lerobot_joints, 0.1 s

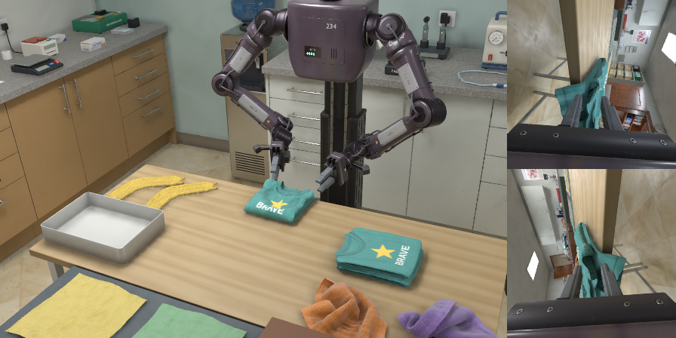R joints 15 41 -103 100 73 -13 -56, 372 -87 35, 93 28 -24, -23 -7 -97, 30. L joints 31 36 -125 97 84 -23 -49, 376 90 33, 93 -29 -23, 22 -7 97, 30. Torso joints 811. Base. Camera 1908 681 985, -77 -43 -47, -46 89 -5
{"right_j1.pos": 15.1, "right_j2.pos": 40.7, "right_j3.pos": -102.9, "right_j4.pos": 99.8, "right_j5.pos": 72.9, "right_j6.pos": -12.9, "right_j7.pos": -55.8, "right_grip.pos": 27, "left_j1.pos": 31.4, "left_j2.pos": 35.9, "left_j3.pos": -125.0, "left_j4.pos": 96.7, "left_j5.pos": 84.4, "left_j6.pos": -23.3, "left_j7.pos": -49.2, "left_grip.pos": 27, "t1.pos": 811.1, "forward.pos": 0.0, "left.pos": 0.0, "turn_left.pos": 0.0}

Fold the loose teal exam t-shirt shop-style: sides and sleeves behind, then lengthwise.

{"right_j1.pos": 13.7, "right_j2.pos": 40.4, "right_j3.pos": -100.8, "right_j4.pos": 98.0, "right_j5.pos": 71.9, "right_j6.pos": -9.2, "right_j7.pos": -54.9, "right_grip.pos": 27, "left_j1.pos": 29.5, "left_j2.pos": 35.9, "left_j3.pos": -122.6, "left_j4.pos": 94.4, "left_j5.pos": 83.6, "left_j6.pos": -19.6, "left_j7.pos": -48.7, "left_grip.pos": 27, "t1.pos": 811.4, "forward.pos": 0.2, "left.pos": 0.0, "turn_left.pos": 0.0}
